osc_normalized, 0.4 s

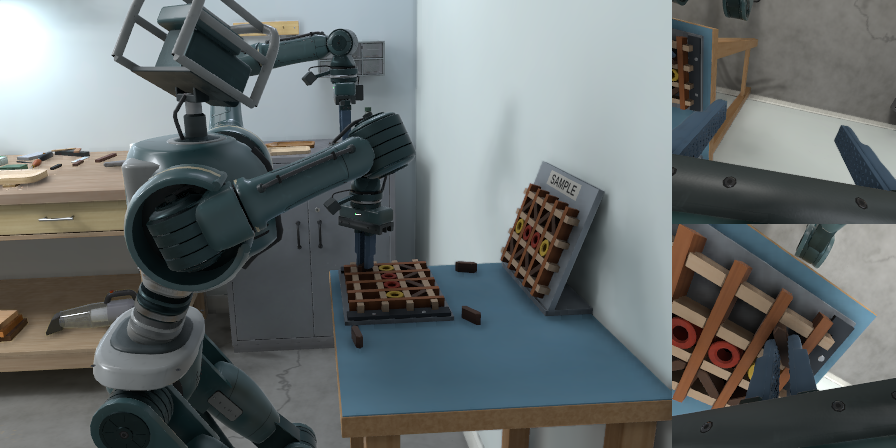R 328 133 47, -3 -3 -100, -71 71 0, 11. L 307 394 281, 0 0 -100, 0 100 0, 110. Base. Camera 235 -1035 491, 3 96 -29, 100 -4 -3

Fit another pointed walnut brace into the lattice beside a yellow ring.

[0.000, -0.001, -0.021, 0.003, -0.003, -0.001, 1.00, 0.000, 0.000, 0.000, 0.000, 0.000, 0.000, -1.00, 0.000, 0.000, 0.000]
